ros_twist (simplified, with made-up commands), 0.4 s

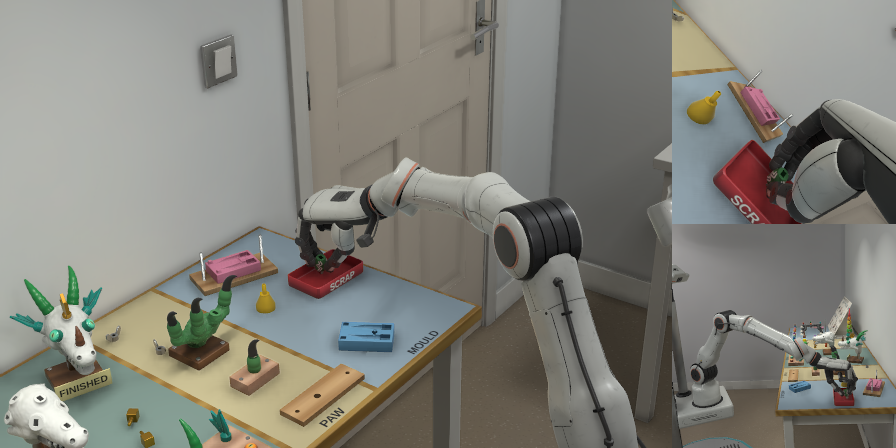R 620 -552 843, 24 -24 -94, 93 -23 30, 12, tips 22 45 176, 33 79 177, 9 77 178, -14 62 79, -31 60 71. Camera 111 1060 1810, 25 -85 -47, -96 -26 -4

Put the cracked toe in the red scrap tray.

twist: {linear: {x: -0.001, y: -0.001, z: 0.000}, angular: {x: 0.00, y: 0.00, z: 0.00}}
gripper: {position: 0.010}
thumb: {thumb_x: 0.004, thumb_y: -0.065, thumb_z: 0.022}
index: {index_x: 0.007, index_y: 0.030, index_z: 0.012}
middle: {middle_x: 0.002, middle_y: 0.031, middle_z: 0.015}
ring: {ring_x: 0.000, ring_y: 0.000, ring_z: 0.000}
little: {little_x: 0.000, little_y: 0.000, little_z: 0.000}
